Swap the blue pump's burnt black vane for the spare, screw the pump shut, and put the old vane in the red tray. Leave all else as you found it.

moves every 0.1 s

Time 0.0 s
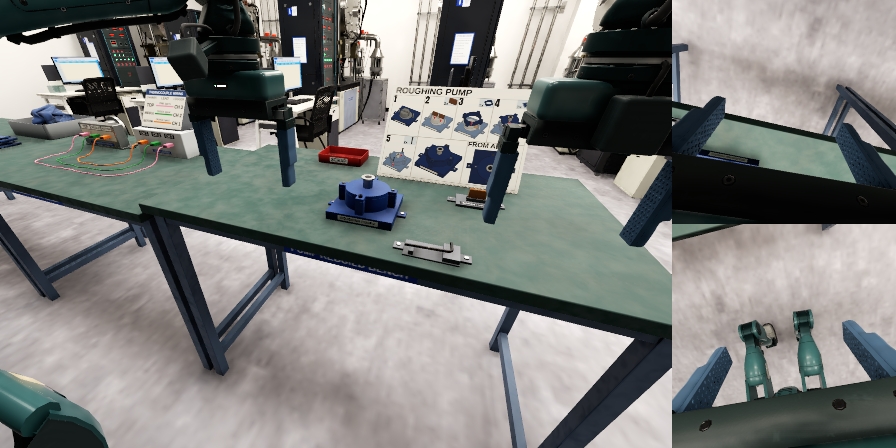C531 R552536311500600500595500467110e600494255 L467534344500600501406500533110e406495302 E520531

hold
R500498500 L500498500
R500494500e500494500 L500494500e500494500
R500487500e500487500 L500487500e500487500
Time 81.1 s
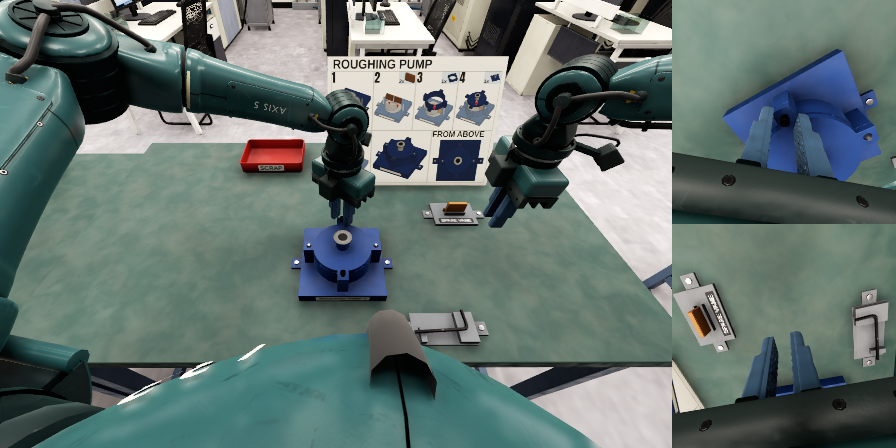C548 R564588333500600500501500400014e610511278 L500604349500600500566500425022e433524325 E510549

L500500500500561499500
L500500500500562499500e500504501
L500500501500561499500
L500500500500561499500
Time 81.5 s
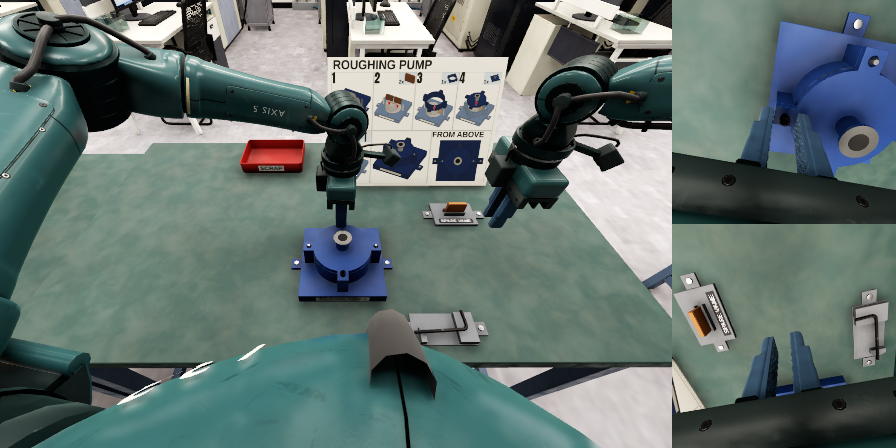C548 R564589333500600500501500400014e610511278 L500604349500600500485500401022e432527325 E510549

L500501499500561499500
L500501500500561499500
L500500500500560499500
L500500500500561500500e500501500
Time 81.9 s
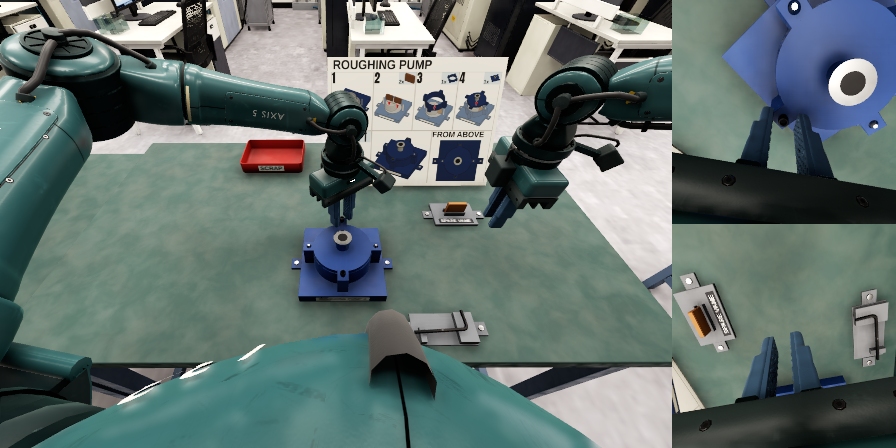C548 R564589333500600500501500400014e610511278 L500604349500600500414500448022e431530325 E510549

L500500500500561500500
L500499500500561499500
L500500500500560499500
L500500500500560499500
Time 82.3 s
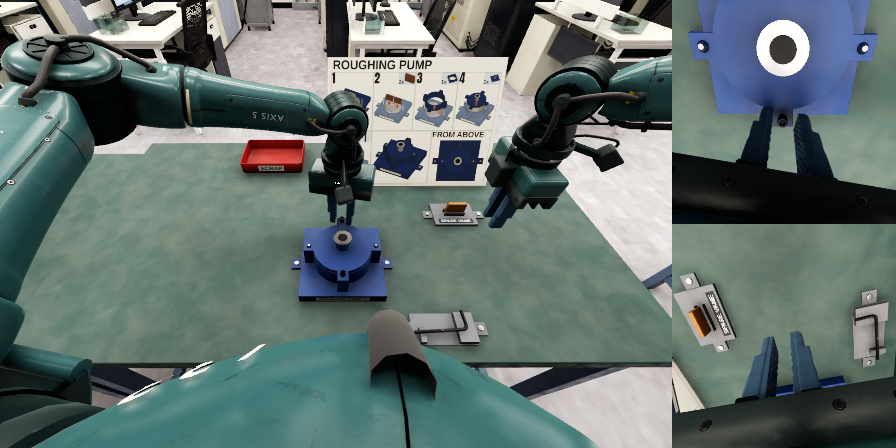C548 R564589333500600500501500400014e610511278 L500604349500600500405500531022e431531326 E510549

L500501500500561499500e499503500
L500500500500558499478
L500500500500538500500
L500500500500517500500
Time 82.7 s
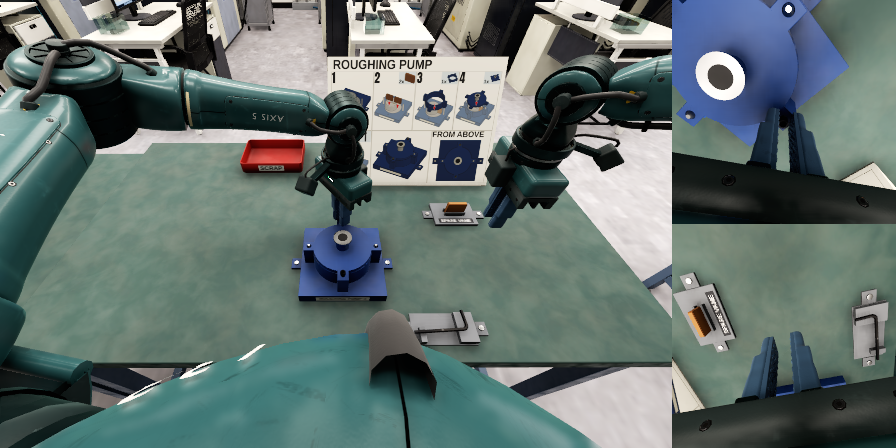C548 R564589333500600500501500400014e610511278 L500604349500600500445500584009e431532326 E510549

hold
hold
hold
hold
L500500501500475501500
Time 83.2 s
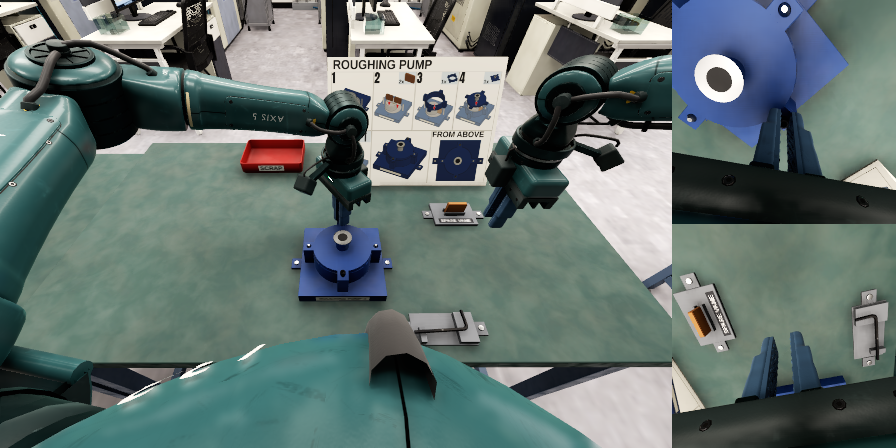C548 R564589333500600500501500400014e610511278 L500604349500600500444500583008e431532326 E510549

L500500501500451501500
L500500501501439501500e502495500
L500500501501438501500
L499500501500438501500
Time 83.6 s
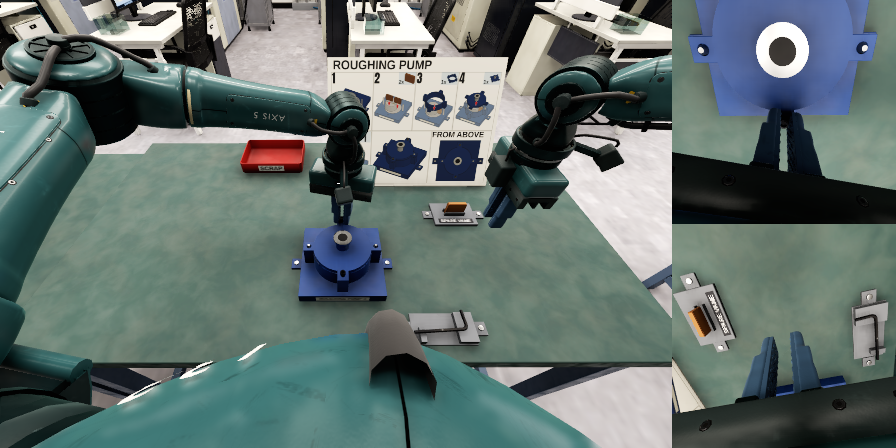C548 R564589333500600500501500400014e610511278 L500604349500600500401500512008e431531326 E510549

L499500501500438501500e500493499
L499500501500438501500
L499500501501438501500
L498500501500437501500
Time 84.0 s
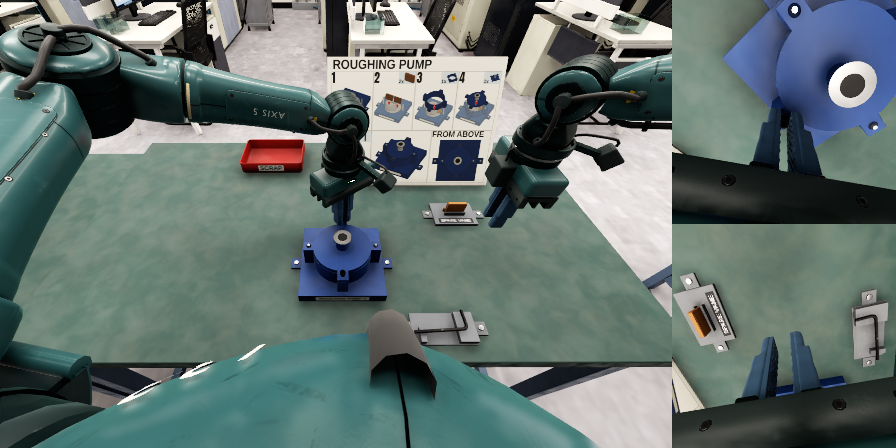C548 R564589333500600500501500400014e610511278 L500604349500600500420500440008e432529326 E510549

L498500501500438501500
L498500501500438501500
L498500500500438502500e502492499
L498500500500438502500
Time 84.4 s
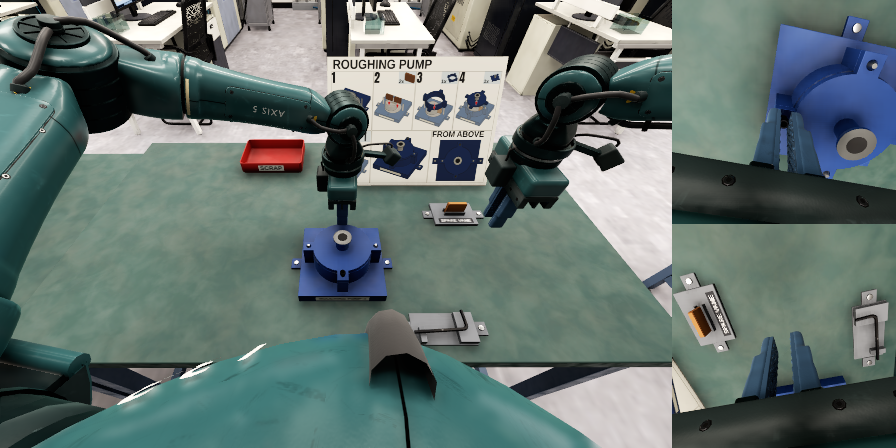C548 R564588333500600500501500400014e610511277 L500604349501600500507500400008e432527325 E510549

L498500500500438502500
L498500500500438501500
L498500500499438501500e503492499
L498500499499438501500
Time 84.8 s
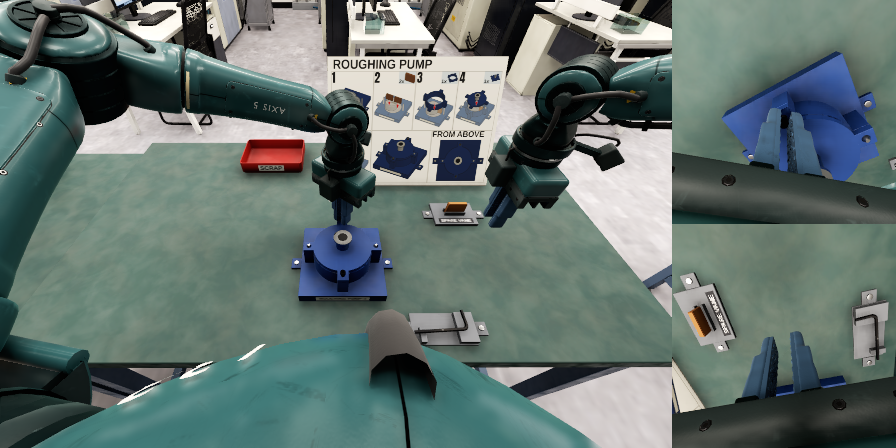C548 R564588333500600500501500400014e610511277 L500604349501600500575499433008e433524325 E510549

L498500499500438502500
L498500499500439502500
L499500499499438501500
L499500499499437501500
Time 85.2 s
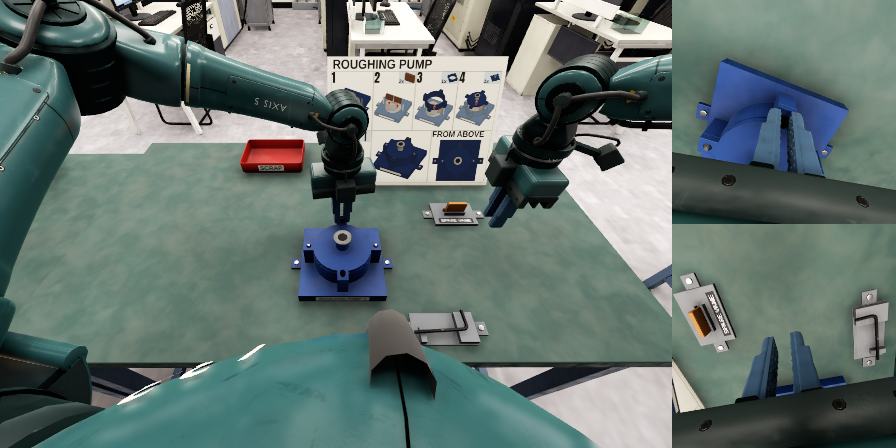C548 R564588333500600500501500400014e610511277 L500604349501600500596500527008e434522325 E510549

L499500499500438501500e506489498
L499500499500438501500
L499500499500438501500
L500500499499439501500
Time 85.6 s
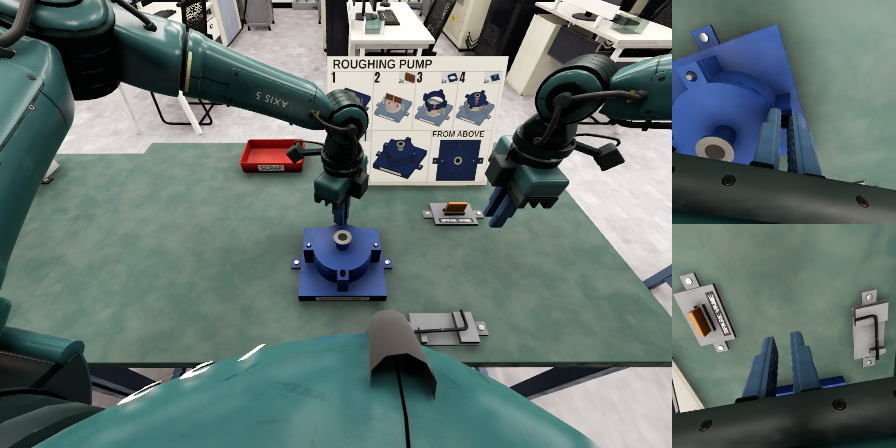C548 R564588333500600500501500400014e610511277 L500604349500600500541500591008e436517324 E510549

L500500500499442501500
L500500500500462501500
L500500500500486500513
L500500500500498500500
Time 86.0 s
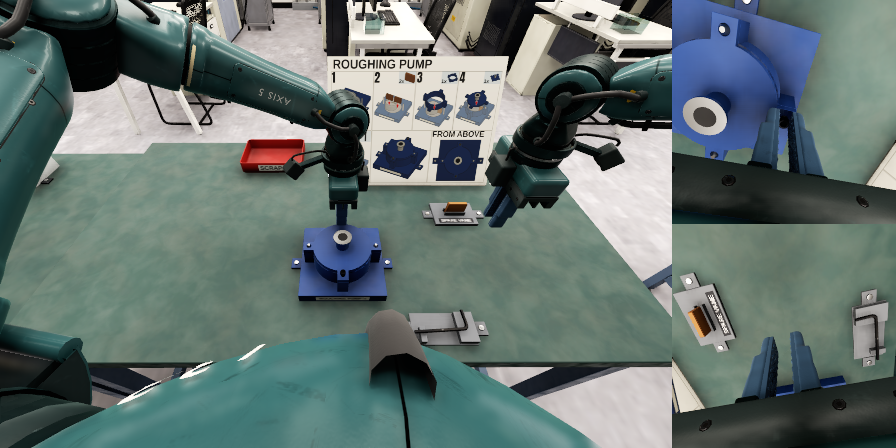C548 R564588333500600500501500400014e610511278 L500604349500600500498500600010e438515323 E510549

hold
hold
hold
hold
L500495500500512500500
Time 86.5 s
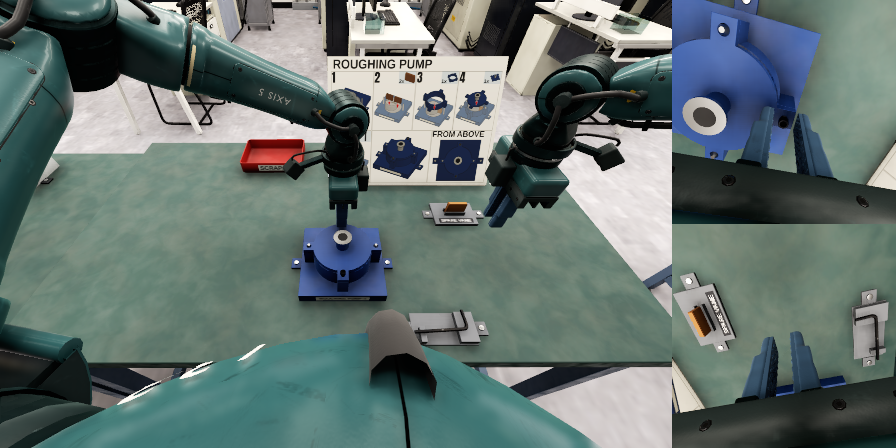C548 R564588333500600500501500400014e610511277 L500604349500600500499500600021e438515323 E510549

L500490500500526499500
L500485500500540499500
L500483500500549500504
L500484497500554500500e494497499
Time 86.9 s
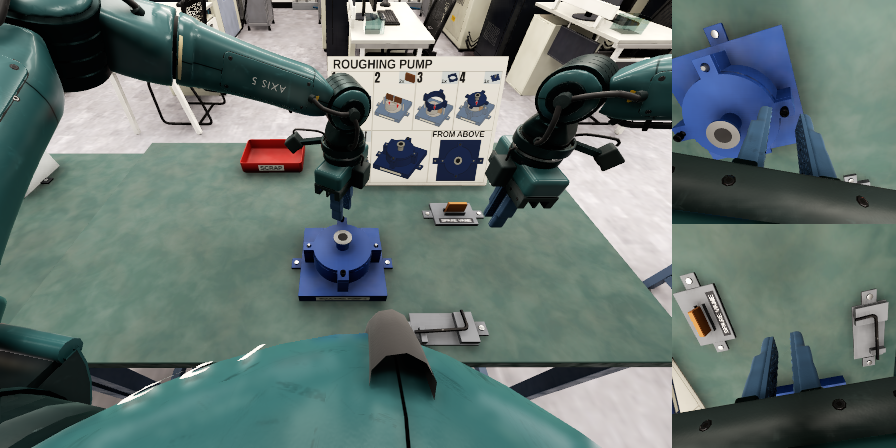C548 R564588333500600500501500400014e610511277 L500597349500600500556500583025e436515323 E510549

L500487493500555499507e493498499
L500493487500556499500e492500499
L500498482500556499508
L500500479500556500500
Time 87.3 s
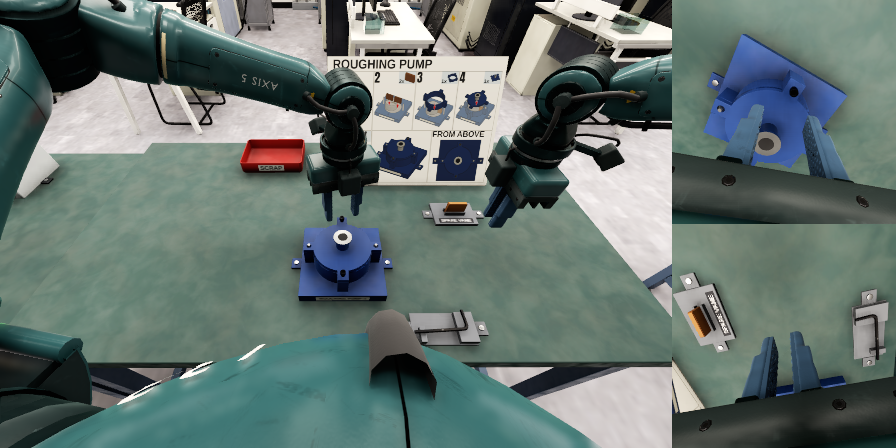C548 R564588333500600500501500400014e610511277 L500595344500600500596500528040e432515323 E510549

L500500479500555499507
L500500479500555499500
L499501481499555500500
L500505486500555500503e498505501
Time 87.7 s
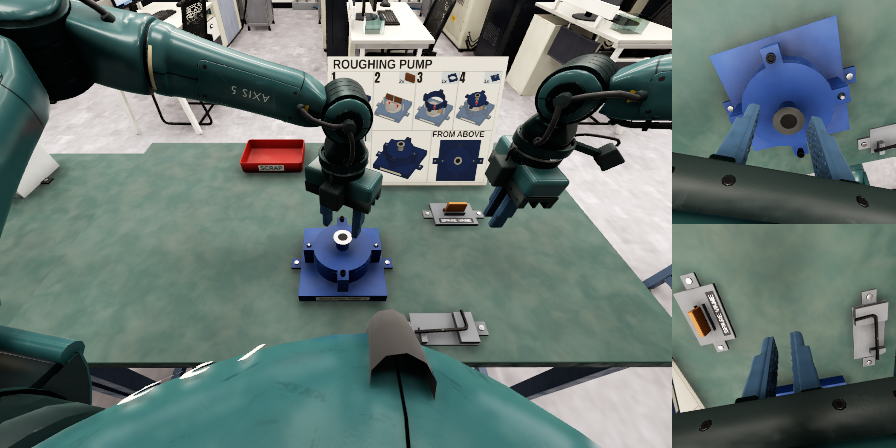C548 R564588333500600500501500400014e610511278 L500595335500600500582500443050e429517323 E510549

L500512491500555499500e500508502
L500517496500554499500
L500518498499552500500
L500515500499542500500
